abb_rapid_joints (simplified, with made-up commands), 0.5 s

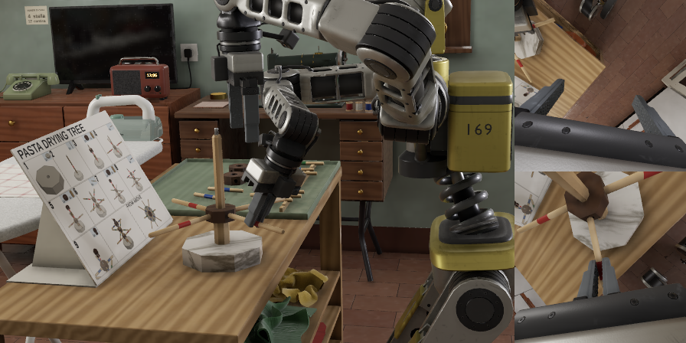R joints 87 -7 -96 105 -118 97 151, 349 99 905, 45 -3 -89, -58 -77 -26, 9. L joints 5 117 22 115 -53 101 -122, 300 345 1135, 0 0 -100, -42 91 0, 110. Torso joints 380. Base. Camera -19 1634 1391, 22 -95 -24, -98 -22 -4
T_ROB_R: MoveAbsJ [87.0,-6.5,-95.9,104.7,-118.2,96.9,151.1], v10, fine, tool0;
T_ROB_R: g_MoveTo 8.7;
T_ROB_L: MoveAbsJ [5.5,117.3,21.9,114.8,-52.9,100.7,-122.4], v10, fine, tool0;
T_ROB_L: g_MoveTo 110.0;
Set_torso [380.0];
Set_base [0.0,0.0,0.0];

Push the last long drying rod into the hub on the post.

T_ROB_R: MoveAbsJ [87.0,-4.5,-96.2,104.9,-118.7,95.8,149.6], v30, fine, tool0;
T_ROB_R: g_MoveTo 0.0;
